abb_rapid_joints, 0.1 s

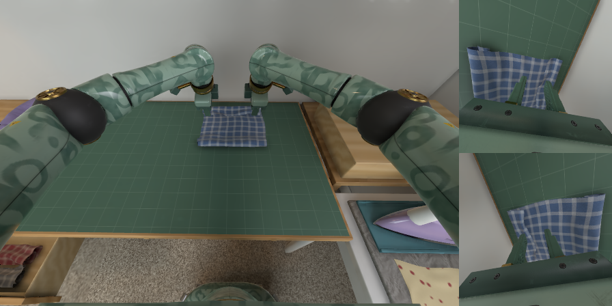R joints 93 11 -84 55 91 -88 -18, 703 -91 892, 37 0 -93, -93 0 -37, 37. L joints 94 9 -85 54 92 -87 -18, 702 81 890, 37 -1 -93, 93 -1 37, 36. Torso joints 256. Base. Head 0 52. Camera 177 0 1284, 62 0 -78, 0 -100 0
T_ROB_R: MoveAbsJ [93.2,10.7,-83.6,55.1,91.3,-88.2,-17.7], vmax, fine, tool0;
T_ROB_R: g_MoveTo 36.5;
T_ROB_L: MoveAbsJ [93.7,9.4,-85.1,54.3,92.0,-87.1,-18.1], vmax, fine, tool0;
T_ROB_L: g_MoveTo 36.2;
Set_torso [256.0];
Set_base [0.0,0.0,0.0];
Set_head [0.1,51.6];

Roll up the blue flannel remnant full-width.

T_ROB_R: MoveAbsJ [92.7,12.1,-83.2,58.8,98.3,-95.5,-13.8], vmax, fine, tool0;
T_ROB_L: MoveAbsJ [93.2,11.0,-84.6,58.0,99.0,-94.3,-14.4], vmax, fine, tool0;
Set_head [0.1,51.7];
